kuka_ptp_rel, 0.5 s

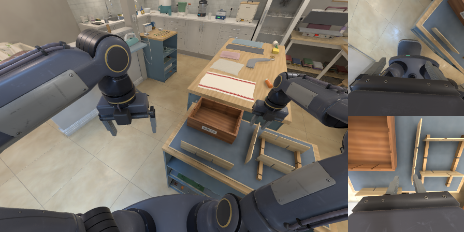R joints 23 7 0 91 -19 75 11, 385 -431 208, 0 0 -100, -50 -87 0, 39. L joints -48 3 -3 91 -14 100 44, 295 91 355, 0 0 -100, 0 -100 0, 110. Torso joints 512. Base. Camera 51 -9 666, 68 -6 -73, -9 -100 0

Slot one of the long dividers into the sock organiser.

R: PTP_REL {A1 5.86, A2 7.91, A3 -4.58, A4 -0.44, A5 2.21, A6 -10.28, A7 0.09}
R: GRIP(35.8)
L: PTP_REL {A1 -0.02, A2 -0.06, A3 0.02, A4 0.05, A5 0.00, A6 0.01, A7 0.04}
